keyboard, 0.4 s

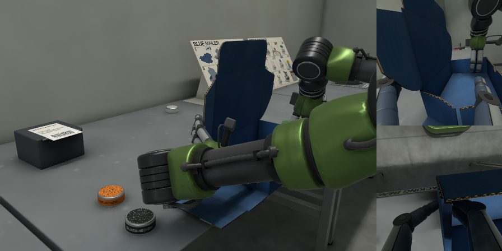R 280 291 754, -18 98 3, -64 -9 -76, 3, tips 0 -7 141, 12 13 145, -12 13 145. L 89 221 625, 26 -7 96, 93 29 -23, 126, tips 0 79 145, 12 -75 146, -12 -74 146. Base. Camera 317, 0 30 95, 100 -1 0

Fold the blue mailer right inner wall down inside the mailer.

R> r1 x3 L> thumb 0 -2 0
